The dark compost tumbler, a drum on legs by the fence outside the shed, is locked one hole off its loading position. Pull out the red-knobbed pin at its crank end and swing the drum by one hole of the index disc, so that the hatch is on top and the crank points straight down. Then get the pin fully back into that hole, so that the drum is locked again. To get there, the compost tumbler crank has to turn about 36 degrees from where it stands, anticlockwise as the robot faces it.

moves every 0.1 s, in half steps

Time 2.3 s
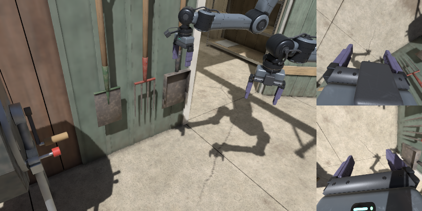C534 R533610512498600498449501586094e619563533 L605615438499600502407499536094e695565433

hold
B501498503
B502494511
B504488523
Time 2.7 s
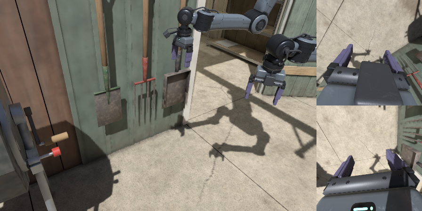C534 R531610510498600498447501585094e618563532 L605615437499600502406499534094e695565434

B507482535
B509476545
B511471553
B513467561
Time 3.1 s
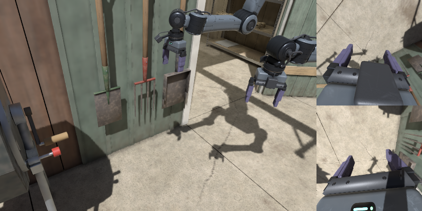C534 R519610494498600498435500576094e604563529 L603615433499600502402499520094e694565442

B515464568
B516462572
B516461575
B517460577
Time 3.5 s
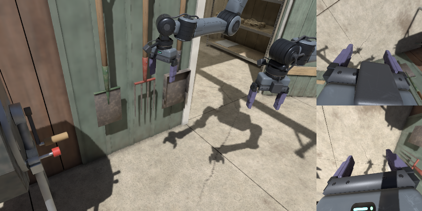C534 R507610465499600498420500560094e582563519 L602615424498600501400498498094e689565453

B517460577
B516461574
B515463570
B514466565
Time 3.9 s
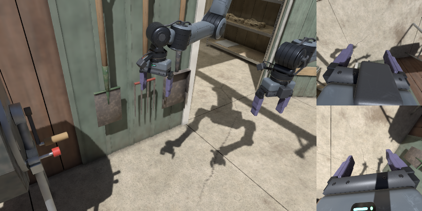C534 R501610435499600497408500540094e562563503 L603615416498600501403498475094e681565464

B512470558
B510474549
B508479540
B506485530
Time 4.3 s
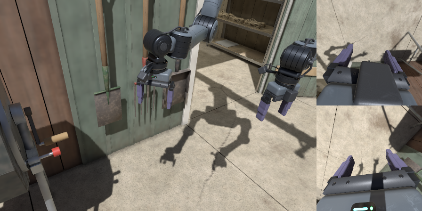C534 R501610415500600497404500527094e551563490 L605615411498600501408498462094e674565470

B504491518
B501496507
hold
hold
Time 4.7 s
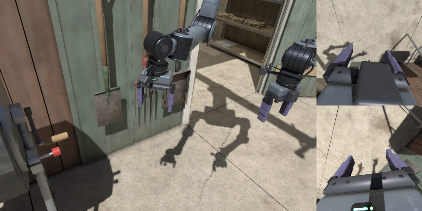C534 R502610412500600497403501524094e549563487 L605615411498600501408499460094e673565471

hold
hold
hold
hold
R479486498496504504460
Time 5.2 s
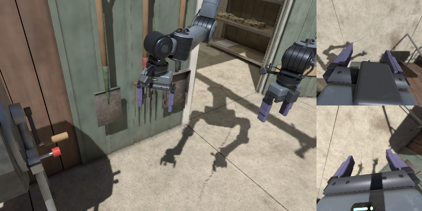C534 R502610412500600497403501525094e549563487 L605615411498600501408499460094e673565471

R456472494490510509460
R433456488487516515460
R418448488484518518500
R409440486481520520500
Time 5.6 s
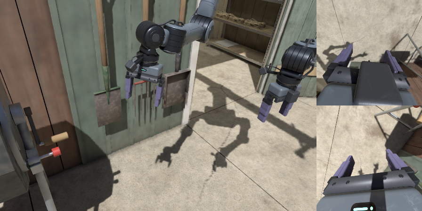C534 R488602410489599488407494535087e545562487 L605615410498600501408499460094e673565471

R404438487481520520466
R404436487481522520500
R403436486481522523500
R401436487481522523500
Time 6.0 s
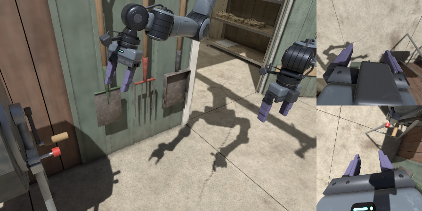C534 R470589408473594478414487549053e539559483 L605615410498600501408499460094e673565471

R403436489479522522500
R404434487479522522500e480482472
R404434487479522522500e477480472
R403434489479520522500
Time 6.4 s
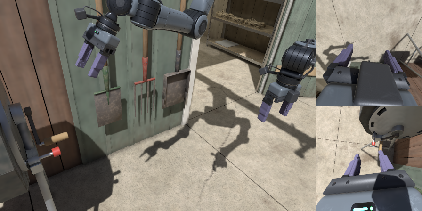C534 R445573405452582470428482567053e535555476 L605615411498600501408499460094e673566471

R404434490479520522500
R415440491484520520500
R428448493486518518500
R445460493488512514500
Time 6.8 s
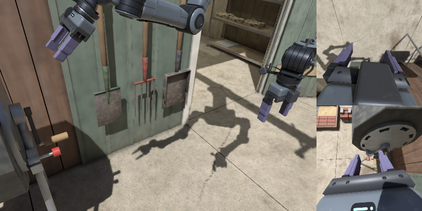C534 R426560403436570469442482579053e530548468 L605615410498600501408499460094e673566471

R462474497491508508500e488486490
R482488498496504504500
hold
hold
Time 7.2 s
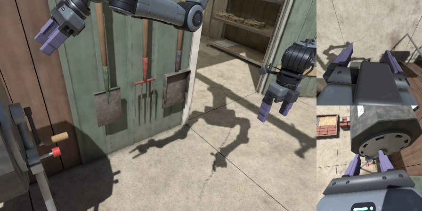C534 R421556403432566468445483582053e528546467 L605615411498600501408499460094e673566471

hold
hold
R500504500 L500504500
R500510500e499510501 L500510500e500510500
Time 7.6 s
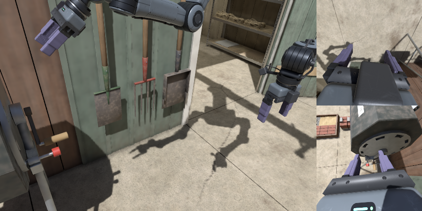C534 R421557403432566468445483582053e528547467 L605616410498600501408499460094e673566471

R500518500e499520501 L500518500e500520500
R499524501e499526501 L500524500e500528500
R500530500e500532500 L500530500e500532500
R500538500e500538500 L500538500e500538500
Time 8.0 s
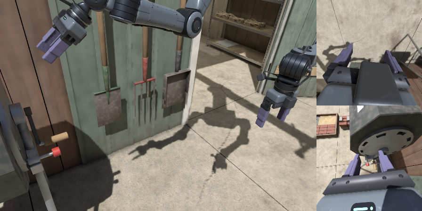C534 R421563403432566468445483582053e528552467 L605622410498600501408499460094e673571471

R501544501e503542500 L501544501e500540500
R500550500e503542500 L500550500e500540500
R500550500e503542500 L500550500e499540501
R500542500e501540499 L500542500e500540500
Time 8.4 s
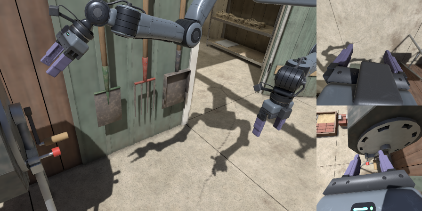C534 R421574403432566468445483582053e529561467 L605633410498600501408499460094e673580471

R500538500e500540500 L500538500e500540500
R500538500e500540500 L500538500e500540500
R500540500e500540500 L500540500e500540500
R500540500e500540500 L500542500e500540500
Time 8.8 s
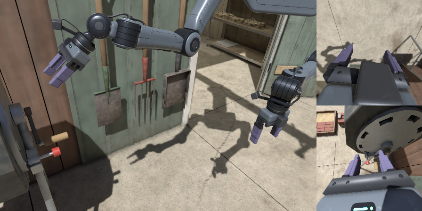C534 R421583403432566468445483582053e529570467 L605642410498600501408499460094e673589471

R500540500e500540500 L500540500e500540500
R500540500e500540500 L500540500e500540500
R500540500e500540500 L500538500e500540500
R500538500e500540500 L500538500e500540500
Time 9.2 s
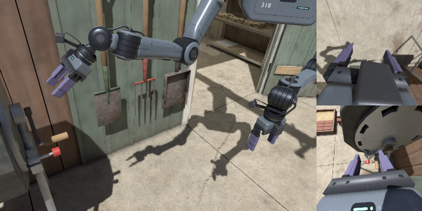C534 R421592403432566468445483582053e529579467 L605650410498600501408499460094e673598471

R500540500e500540500 L500540500e500540500
R500540500e500540500 L500542500e500540500
R500540500e500540500 L500540500e500540500
R500538500e500540500 L500538500e500540500
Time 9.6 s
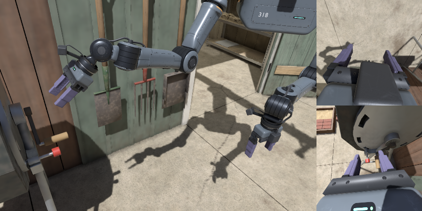C534 R421599403432566468445483582053e529588467 L605659410498600501408499460094e673607471

R500538500e500540500 L500536500e500540500
R500540500e500540500 L500540500e500540500
R500540500e500540500 L500542500e500540500
R500540500e500540500 L500540500e500540500
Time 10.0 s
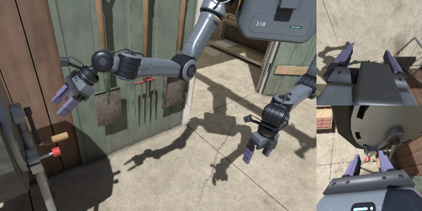C534 R421609403432566468445483582053e529597467 L605668410498600501408499460094e673616471

R500540500e500540500 L500540500e500540500
R500538500e500540500 L500538500e500540500
R500540500e500540500 L500540500e500540500
R500542500e500540500 L500542500e500540500
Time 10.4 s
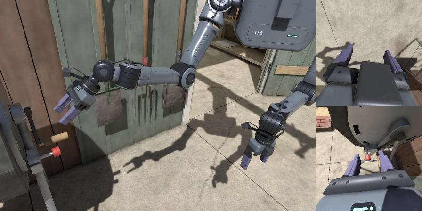C534 R421617403432566468445483582053e529606467 L605676410498600501408499460094e673624471

R500538500e500540500 L500538500e500540500
R500540500e500540500 L500540500e500540500
R500540500e500540500 L500540500e500540500
R500540500e500540500 L500540500e500540500
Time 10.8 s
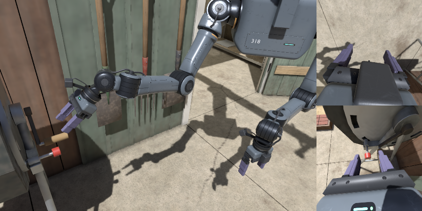C534 R421627403432566468445483582053e529615467 L605686410498600501408499460094e673633471

R500540500e500540500 L500538500e500540500
R500540500e500540500 L500540500e500540500
R500540500e500540500 L500540500e500540500
R500538500e500540500 L500538500e500540500
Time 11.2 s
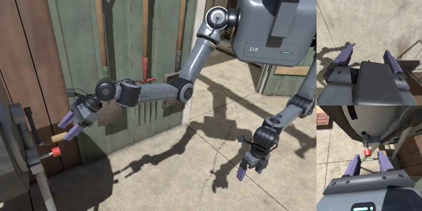C534 R421636403432566468445483582053e529624467 L605695410498600501408499460094e673642471

R500536500e497540500 L500536500e500540500
R500532500e496538501 L500532500e501540499
R500526500e496534501 L500526500e501536499
R500518500e497524500 L500520500e501526499
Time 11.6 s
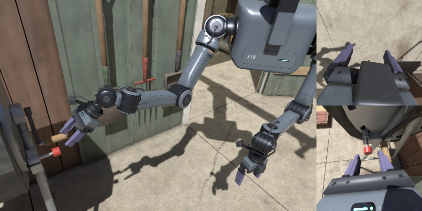C534 R421643403432566468445483582053e528632467 L605701411498600501408499460094e673651471

R500510500e499512499 L500512500e500514500
hold
hold
hold
R499504499
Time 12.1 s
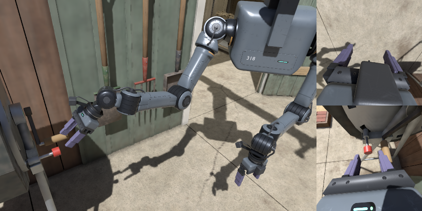C534 R421643403432566468445483582053e528634467 L605702410498600501408499460094e673652471

R492514494
R482526486500502500500
R470540479
R459546476
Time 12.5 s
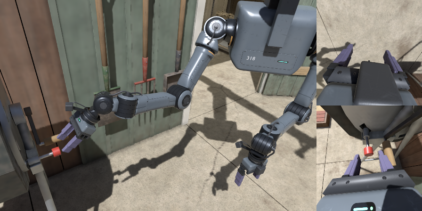C534 R417649400432566469446483582053e527631464 L605702411498600501408499460094e673653471

R461542478
R470534484
R476524489
R485516492500500500460
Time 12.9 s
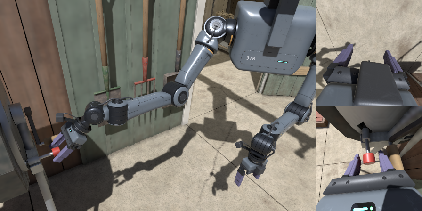C534 R410656397432566469446483582053e523625461 L605702411498600501408499460094e673653471

R492510494500500500460
R494506497500500500460
hold
R499500501501500501460
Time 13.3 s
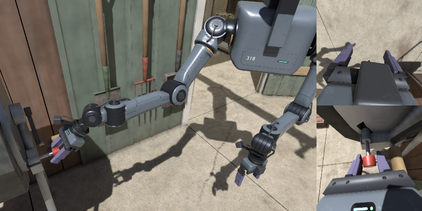C534 R408657396432566469446483582035e521624460 L605702411498600501408499460094e673653471

R501500501501500501464
hold
R500500500500500500500
hold
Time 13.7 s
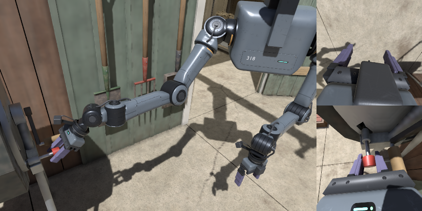C534 R408657396431566469446483582034e522624460 L605702411498600501408499460094e673652471

hold
hold
R511500506
R521500514
R528500518
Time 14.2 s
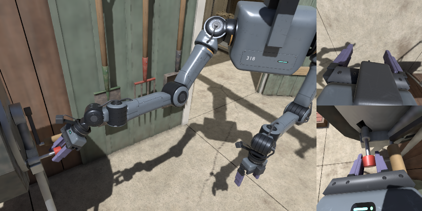C534 R410657397431566469446483582034e524626461 L605702410498600501408499460094e673653471

R529500520
R522500515
R514500509500500500518
R507500505
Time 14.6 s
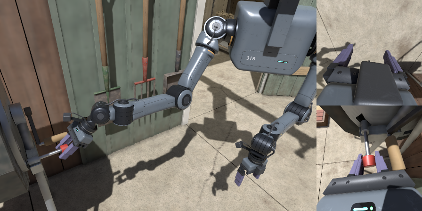C534 R415657400431566469446483582034e528631463 L605702410498600501408499460094e673653471

hold
hold
hold
hold
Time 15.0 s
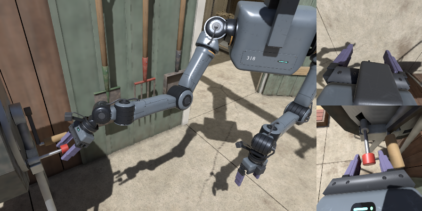C534 R416657400431566469446483582052e529632464 L605702411498600501408499460094e673652471

hold
hold
hold
hold
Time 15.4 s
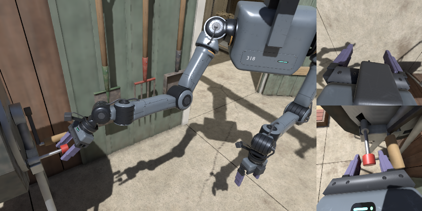C534 R416657400431566469446483582052e529631464 L605702411498600501408499460094e673653471

hold
R514486506
R529470514
R543458526492500494500
